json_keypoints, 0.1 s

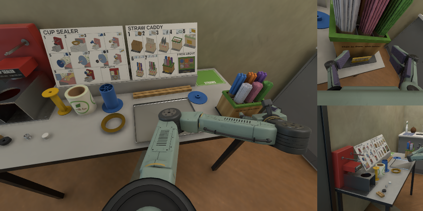R 530 -512 117, 73 -46 -50, -29 -88 38, 104. Base. Camera 235 -14 550, 69 -12 -72, -17 -98 0
{"arm": {"points": [442.3, -457.3, 177.4, 548.1, -457.5, 93.3, 512.6, -566.9, 141.1]}, "base": [0.0, 0.0, 0.000]}

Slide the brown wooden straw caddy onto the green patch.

{"arm": {"points": [449.2, -465.1, 161.2, 548.6, -457.9, 69.8, 524.4, -569.5, 119.5]}, "base": [0.0, 0.2, 0.000]}
